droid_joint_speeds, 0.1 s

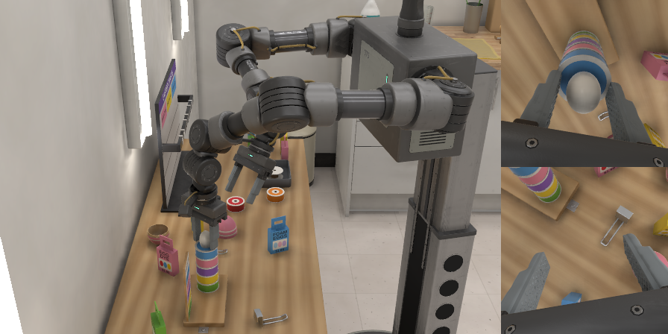R joints 90 10 -110 118 -62 -42 -17, 489 -13 196, 49 28 -83, 50 -87 0, 77. L joints 100 5 -134 73 -51 21 -160, 608 137 162, 0 0 -100, 62 -79 0, 47. Torso joints 891. Camera 769 1470 1089, -18 -86 -47, -98 21 -1

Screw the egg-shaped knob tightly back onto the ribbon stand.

[0.00, -0.01, 0.00, 0.00, -0.01, 0.00, 0.01, 0.30, 0.00, 0.01, 0.00, 0.01, 0.00, -0.01, 0.00, 0.40, 0.000]
